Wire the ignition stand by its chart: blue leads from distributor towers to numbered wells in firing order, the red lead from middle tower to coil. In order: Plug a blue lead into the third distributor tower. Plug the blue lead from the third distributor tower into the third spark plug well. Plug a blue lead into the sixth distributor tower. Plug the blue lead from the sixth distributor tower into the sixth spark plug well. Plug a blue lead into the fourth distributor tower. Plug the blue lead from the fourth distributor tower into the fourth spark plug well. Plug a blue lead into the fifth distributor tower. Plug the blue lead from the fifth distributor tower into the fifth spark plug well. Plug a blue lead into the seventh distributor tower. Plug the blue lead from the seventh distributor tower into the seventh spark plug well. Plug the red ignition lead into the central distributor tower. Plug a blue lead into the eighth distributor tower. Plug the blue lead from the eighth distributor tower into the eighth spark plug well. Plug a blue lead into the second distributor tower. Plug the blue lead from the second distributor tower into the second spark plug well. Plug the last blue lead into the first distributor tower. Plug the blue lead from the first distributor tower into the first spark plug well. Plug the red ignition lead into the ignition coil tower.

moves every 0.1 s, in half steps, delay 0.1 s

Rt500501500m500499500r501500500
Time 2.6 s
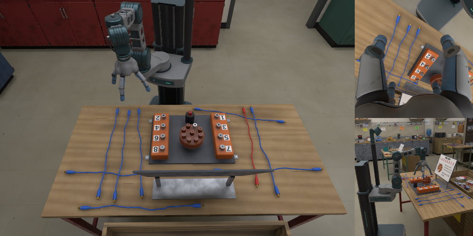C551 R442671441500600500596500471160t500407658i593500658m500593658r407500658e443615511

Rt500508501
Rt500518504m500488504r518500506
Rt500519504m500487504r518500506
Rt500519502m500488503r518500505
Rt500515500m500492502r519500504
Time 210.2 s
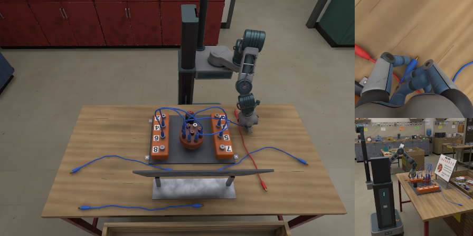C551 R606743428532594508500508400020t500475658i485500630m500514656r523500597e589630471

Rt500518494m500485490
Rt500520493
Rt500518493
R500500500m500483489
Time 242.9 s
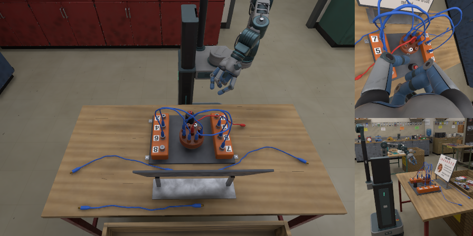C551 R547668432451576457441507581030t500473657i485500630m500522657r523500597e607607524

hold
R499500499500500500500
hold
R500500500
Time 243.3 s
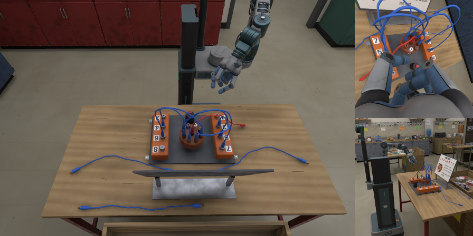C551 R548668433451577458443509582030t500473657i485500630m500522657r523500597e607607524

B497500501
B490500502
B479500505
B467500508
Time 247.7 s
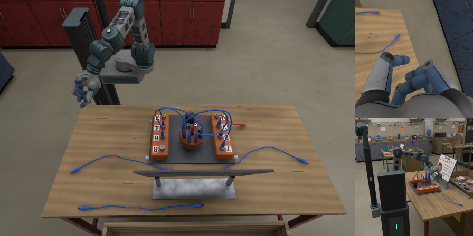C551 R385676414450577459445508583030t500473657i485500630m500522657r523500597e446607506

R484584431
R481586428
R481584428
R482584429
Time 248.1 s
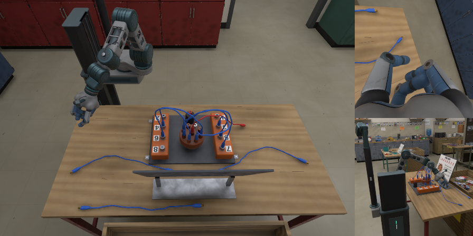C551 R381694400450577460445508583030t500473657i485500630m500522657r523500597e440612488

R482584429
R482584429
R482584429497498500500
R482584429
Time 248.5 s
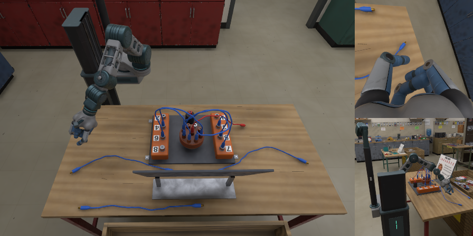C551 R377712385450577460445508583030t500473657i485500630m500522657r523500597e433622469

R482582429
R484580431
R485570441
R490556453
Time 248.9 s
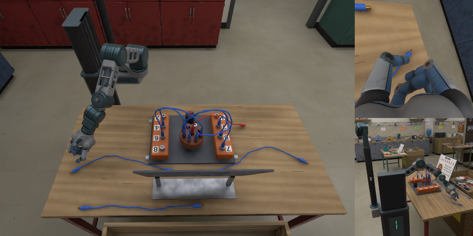C551 R373729371451577459444508583030t500473657i485500630m500522657r523500597e427636453

R495530473
R498510490
hold
hold
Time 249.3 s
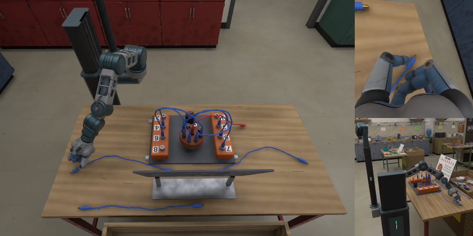C551 R372735366451577459444508583030t500473657i485500630m500522657r523500597e425644447

hold
Rm500493500
hold
hold
hold
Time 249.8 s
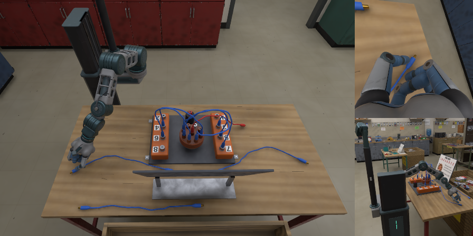C551 R372735366451576458444509582028t500473657i485500630m500520657r523500597e425644447

hold
hold
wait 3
R493520496500498500500
R484538493500496500500
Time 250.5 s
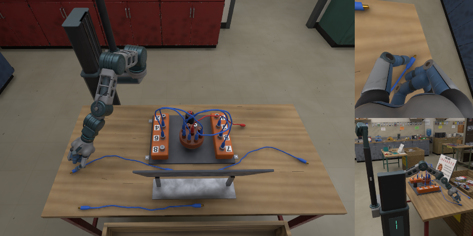C551 R372735366451576458444509582023t500473657i485500630m500516657r523500597e425644447

R480544492
R484534493
R493522496
R496516499
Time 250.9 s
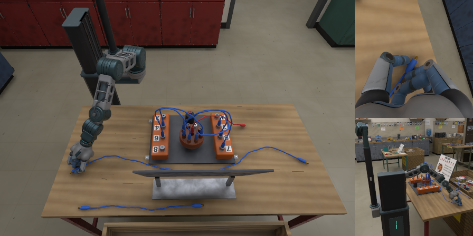C551 R368743365451576458443509582023t500473657i485500630m500516657r523500597e422649444

R500510500
Rm500502501
Rm500504503
Rm500505503
hold
Rt500511501m500501502
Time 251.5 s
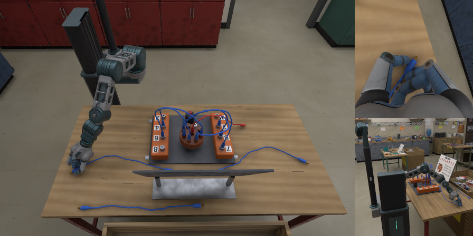C551 R368744365451576458443509582022t500473657i485500630m500514656r523500597e421650444

Rt500514499m500489496
Rt500515497m500485491
Rt500518494
Rt500519493m500487492
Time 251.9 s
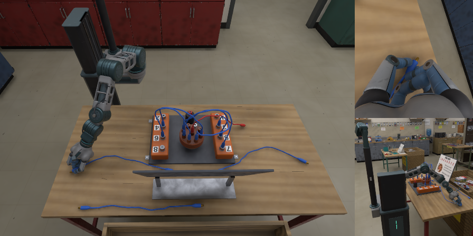C551 R368744364451576457443509581010t500482658i485500630m500511656r523500597e421650444

hold
Rt500516493m500484491
hold
Rt500514493
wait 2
R499494504
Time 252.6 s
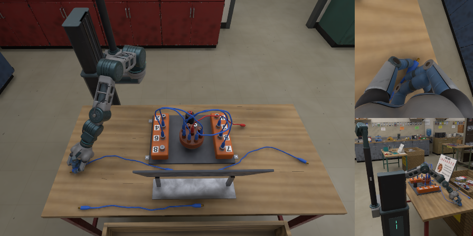C551 R368744364451576457442509581009t500486659i485500630m500514656r523500597e421650444

R500478506
R510446507
R521420513501498501500
R528402517501496504500
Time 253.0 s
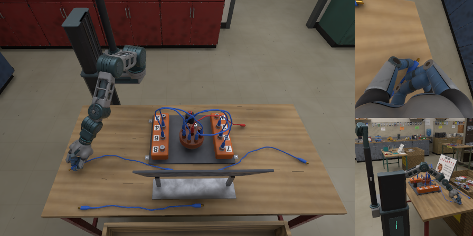C551 R370736365451576457442509581009t500486659i485500630m500515657r523500597e422646446

R528396520503496506500
R530392521504494507500
R531390522509492508500
R530390524509490511500
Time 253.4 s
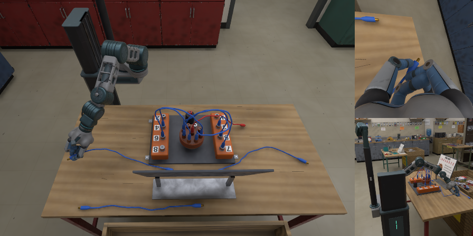C551 R376714369450575457438505579009t500486659i485500630m500515657r523500597e429633455

R530392524510490513500
R530392527511488514500
R533392527513484518500
R531392528514482520500
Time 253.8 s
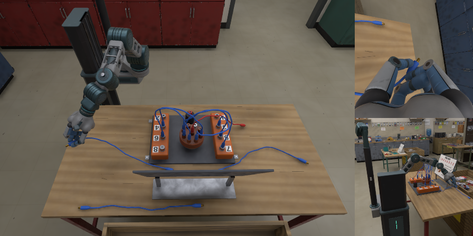C551 R381694374447573457433495574009t500486659i485500630m500514657r523500597e436623465

R533394529517480522500
R533396529519478524500
R536398532520476525500
R536400535523474528500
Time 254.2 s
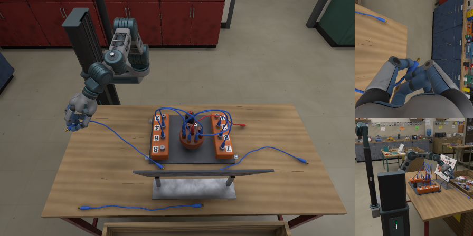C551 R389669380442569457424473559009t500486659i485500630m500514657r523500597e442617474

R536402535526470531500
R539406538529468531500
R541410541530466532500
R544418541531464534500
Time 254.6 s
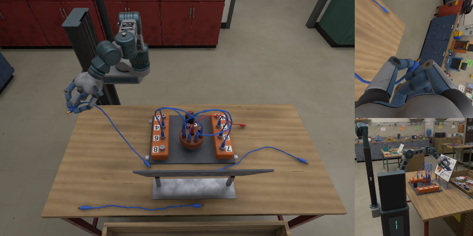C551 R397649388438565456422448534009t500486659i485500630m500514657r523500597e447613481

R548426542533460535500
R553436543533456535500
R557446545533454535500
R561460546533450535500
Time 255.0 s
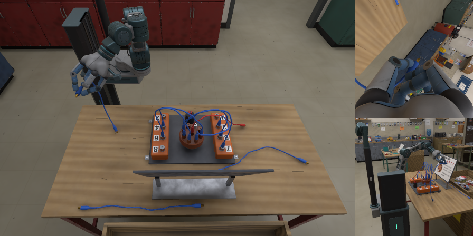C551 R408634397437560451432426497009t500486659i485500630m500514657r523500597e451611487

R567474546531446534500
R571488545529444531500
R574502545524444527500
R577518542523442522500
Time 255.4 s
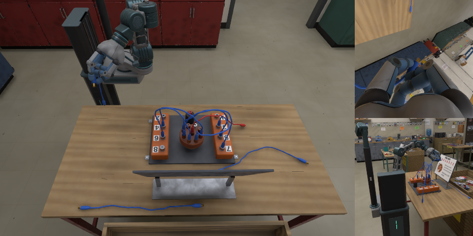C551 R423629405445558440461418458009t500486659i485500630m500514657r523500597e453608503

R578528540520442520500
R578536537516442518500
R581542535513442518500
R581548535511444517500
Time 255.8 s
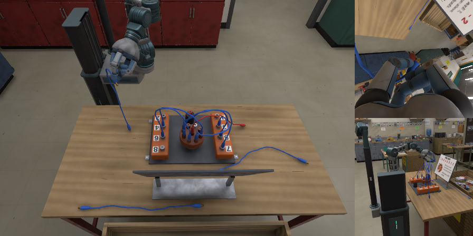C551 R440636413464559428496422438009t500486659i485500630m500514657r523500597e448607521

R581552532509446517500
R581556529507448518500
R581556529506448520500e469510526
R581558529506450523500e473508516
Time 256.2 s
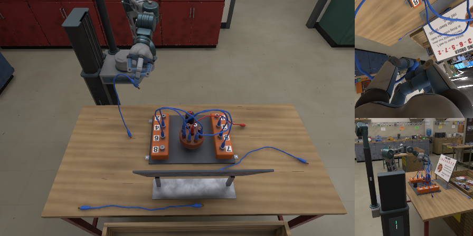C551 R458647419485560421531427439009t500486659i485500630m500514657r523500597e442609533

R581560526504452524500
R582562525503454525500
R582562525500456528500
R581562523499456530500
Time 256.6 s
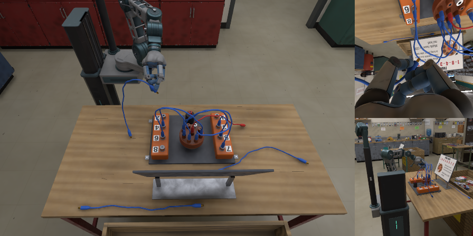C551 R475660424501561421563438453009t500486659i485500630m500514657r523500597e438610535

R582562522499458533500
R582562519498460534500
R584562518496460535500
R582564516496460538500
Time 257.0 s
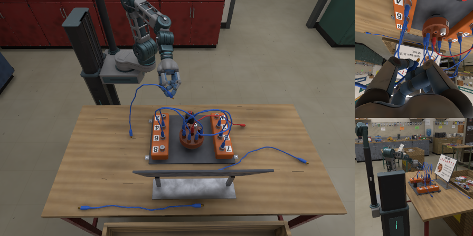C551 R493673428510562422587456477009t500486659i485500630m500514657r523500597e444608530

R581564512495462540500
R584564506495462540500
R583564498495464540500
R580568486495468537500
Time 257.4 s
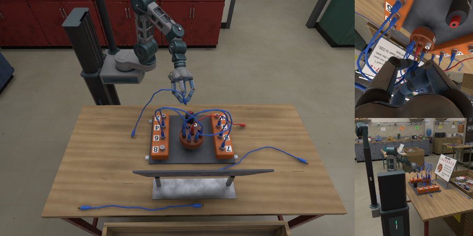C551 R511687430513563424599484504009t500486659i485500630m500514657r523500597e458607520

R578568472495474531500
R563558453497484520500
R545544435497492509500
R525530432
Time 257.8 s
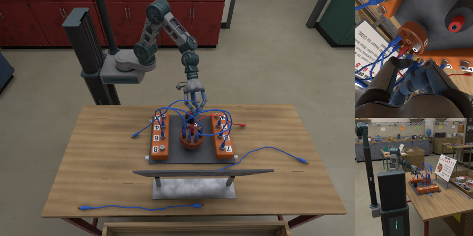C551 R526700422513564424598504520009t500486659i485500630m500515657r523500597e477613509

R514518438
R508510449
R504506459
R501502476500500500500
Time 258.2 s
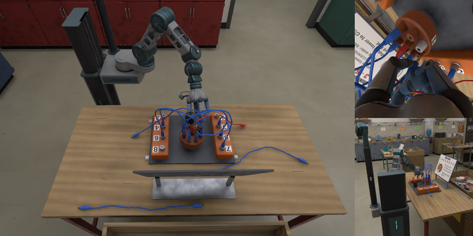C551 R529704410513564424598504520009t500486659i485500630m500515657r523500597e483618499

hold
hold
hold
hold
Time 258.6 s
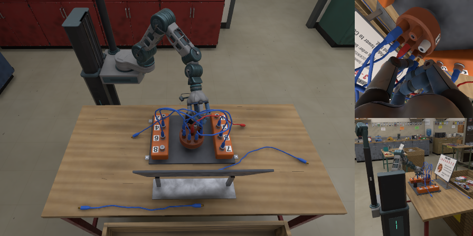C551 R529705408513564424598505520009t500486659i485500630m500515657r523500597e483619497

R500500500
hold
R500502500
R500504497501498501500
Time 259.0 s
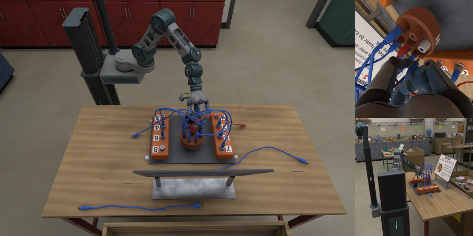C551 R529705408513563424598504520009t500486659i485500630m500515657r523500597e483619497

R500508497
R500512497
R500512500501500501500
R500512500
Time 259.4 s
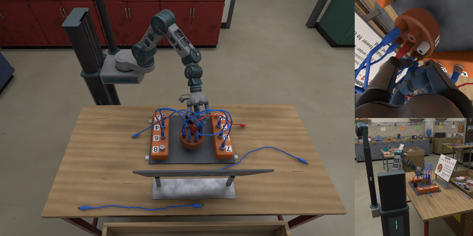C551 R529707408513564424598505521009t500486659i485500630m500515657r523500597e483620496

R500512500
hold
hold
R499510501
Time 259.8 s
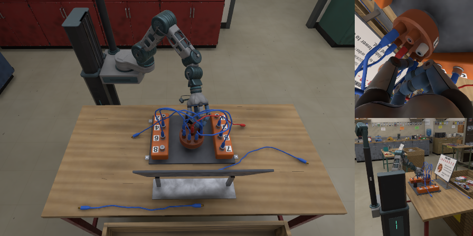C551 R529708408513564425598505521009t500486659i485500630m500514657r523500597e484620495

R499516501
R500520500
R500524500
R500528500
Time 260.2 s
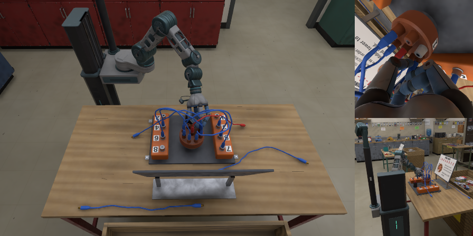C551 R529709408513564424598505521009t500486659i485500630m500514656r523500597e485621495

R500530500
R500522500
R499516501
hold
hold
